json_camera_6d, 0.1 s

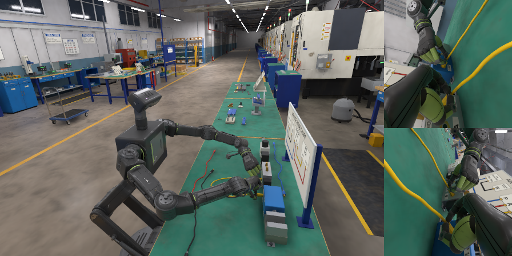R 319 323 1072, 63 70 34, 22 -58 78, 0, tips 21 33 108, 19 52 108, 7 45 63, -11 43 56, -22 42 51. L 349 278 1184, 52 85 -3, 25 -12 96, 0, tips 20 -33 109, 19 -51 107, 7 -45 63, -10 -43 56, -22 -42 51. Base. Camera 743, -5 -93 -36
{"right": {"position": [0.319, 0.323, 1.072], "rotation": [-0.746, 0.418, 0.519, 0.220, -0.581, 0.784], "gripper": 0.000, "thumb": [0.021, 0.033, 0.108], "index": [0.019, 0.052, 0.108], "middle": [0.007, 0.045, 0.063], "ring": [-0.011, 0.043, 0.056], "little": [-0.022, 0.042, 0.051]}, "left": {"position": [0.349, 0.278, 1.184], "rotation": [-0.816, 0.508, 0.278, 0.253, -0.119, 0.960], "gripper": 0.000, "thumb": [0.020, -0.033, 0.109], "index": [0.019, -0.051, 0.107], "middle": [0.007, -0.045, 0.063], "ring": [-0.010, -0.043, 0.056], "little": [-0.022, -0.042, 0.051]}, "base": [0.000, 0.000, 0.000]}

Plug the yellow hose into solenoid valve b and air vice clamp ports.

{"right": {"position": [0.316, 0.325, 1.075], "rotation": [-0.750, 0.414, 0.515, 0.220, -0.579, 0.785], "gripper": 0.000, "thumb": [0.018, 0.032, 0.105], "index": [0.018, 0.062, 0.107], "middle": [0.007, 0.044, 0.069], "ring": [-0.010, 0.041, 0.064], "little": [-0.021, 0.041, 0.055]}, "left": {"position": [0.347, 0.281, 1.186], "rotation": [-0.816, 0.504, 0.283, 0.256, -0.124, 0.959], "gripper": 0.001, "thumb": [0.018, -0.032, 0.106], "index": [0.018, -0.062, 0.107], "middle": [0.007, -0.045, 0.068], "ring": [-0.010, -0.041, 0.064], "little": [-0.021, -0.040, 0.055]}, "base": [0.000, 0.000, 0.000]}
